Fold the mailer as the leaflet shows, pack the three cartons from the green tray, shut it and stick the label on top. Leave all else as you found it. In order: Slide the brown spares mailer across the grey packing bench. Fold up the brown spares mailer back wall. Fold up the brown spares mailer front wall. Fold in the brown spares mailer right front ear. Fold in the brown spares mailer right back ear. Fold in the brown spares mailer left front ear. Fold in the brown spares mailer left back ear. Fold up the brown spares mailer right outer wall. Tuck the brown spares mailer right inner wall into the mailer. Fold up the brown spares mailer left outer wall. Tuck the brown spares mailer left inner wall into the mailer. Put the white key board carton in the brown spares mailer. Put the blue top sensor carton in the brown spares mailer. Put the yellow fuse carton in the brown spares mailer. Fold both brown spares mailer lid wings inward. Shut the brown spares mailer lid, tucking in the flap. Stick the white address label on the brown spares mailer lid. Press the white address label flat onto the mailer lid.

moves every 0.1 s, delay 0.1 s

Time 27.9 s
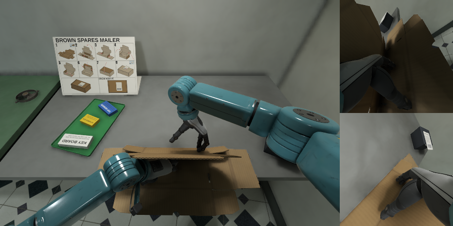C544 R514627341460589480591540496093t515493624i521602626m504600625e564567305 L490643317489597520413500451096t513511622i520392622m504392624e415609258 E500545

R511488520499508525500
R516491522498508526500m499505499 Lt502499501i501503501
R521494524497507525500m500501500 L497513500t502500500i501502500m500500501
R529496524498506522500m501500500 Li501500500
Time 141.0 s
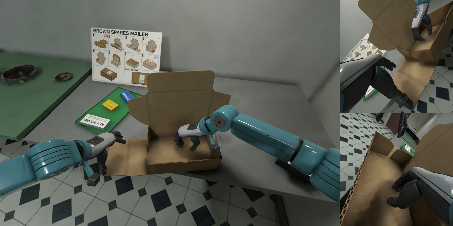C544 R515642348500600500409499542032t516522625i521569625m504569625e588584290 L449630324505599515472516405096t515512623i521394624m504394626e379582253 E500545

R501516498 L495532473514485497500e504521460
L508529465518488497500e512528455
Rt500503500 L515527460521490498500e520532449
Rt499504500 L517526459522490498500e528533447
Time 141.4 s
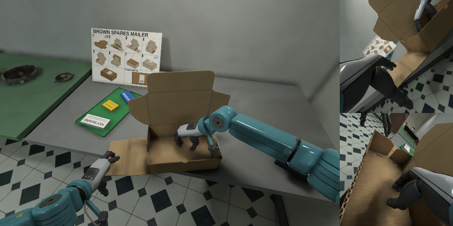C544 R515643348500600500409500542033t515521624i521568625m504569625e588584290 L450640313505594535489535407096t515512623i521394624m504394626e381589240 E500545

Rt499505500 L518528464522491499500e534530453
Ri500499500 L521535476522494500500e540530467
Rt500509499i500497500m500499500 L524541489521496500500e545530485
Rt501513498i500493499m501497500 L526545499520499500500e548530502
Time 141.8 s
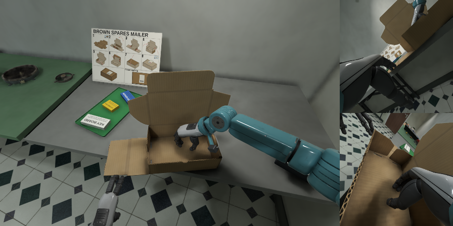C544 R515643348500600500409500542032t515521624i521568625m504569625e588584291 L459655301500576565501565424096t515512623i521394624m504394626e400605221 E500545

Rm501497499 L524540504517500500500
Ri500495499 L514524504510501500500
Rt500509499i500500499
Rt500506499i500503500m500501500 L499502502
